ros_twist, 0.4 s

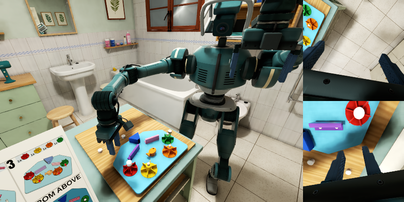R 594 -307 109, 1 0 -100, 98 21 1, 35. L 402 108 383, 0 0 -100, 0 100 0, 110. Base. Camera 885 11 527, -78 -40 -48, -43 90 -5

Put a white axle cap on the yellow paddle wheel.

right_twist: {linear: {x: -0.037, y: -0.237, z: -0.055}, angular: {x: 0.00, y: 0.00, z: -0.12}}
right_gripper: {position: 0.035}
left_twist: {linear: {x: 0.000, y: 0.000, z: 0.000}, angular: {x: 0.00, y: 0.00, z: 0.00}}
left_gripper: {position: 0.110}
cmd_vel: {linear: {x: 0.000, y: 0.000}, angular: {z: 0.000}}
